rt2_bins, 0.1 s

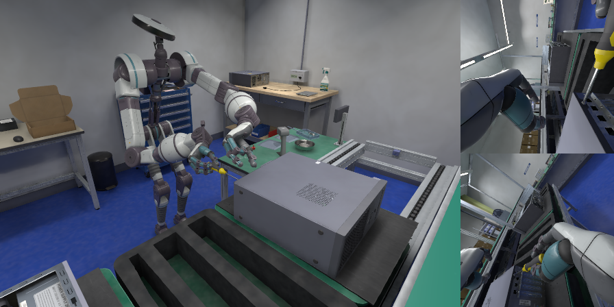R 849 -244 1016, 99 -1 -11, -4 -97 -24, 14, tips 20 40 153, 34 73 154, 9 75 154. L 1054 -262 1110, 83 -28 -48, 13 94 -32, 24, tips 21 -27 153, 22 -89 155, 9 -54 93. Base. Camera 1582 -840 1496, -66 63 -41, 69 72 -1

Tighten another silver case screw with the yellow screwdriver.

0 128 128 128 145 128 128 254 128 128 128 128 128 128 128 128 128 128 128 128 128 128 128 204 128 128 128 128 128 128 128 128 128 128 128 128
